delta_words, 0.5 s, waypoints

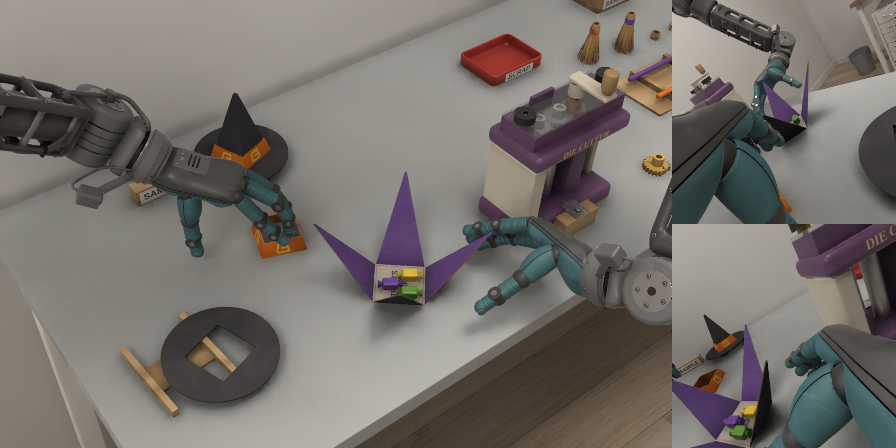R 171 780 736, -88 48 2, 0 -3 100, 96, tips 15 -12 123, 21 106 124, 4 106 126, -13 107 122. L -117 768 769, 31 95 -4, -95 31 8, 96, tips 16 12 123, 21 -102 125, 4 -106 125, -12 -107 122. Base. Camera 826, 0 69 72, 100 0 0

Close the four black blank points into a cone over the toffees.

R left 12 down 5 away 14 tipnear 2 cw 5 tipleft 4t500500500i501500500m500500500r500500500 L right 0 tipaway 0t500500500i500496498m500500500r500500500 B500500500
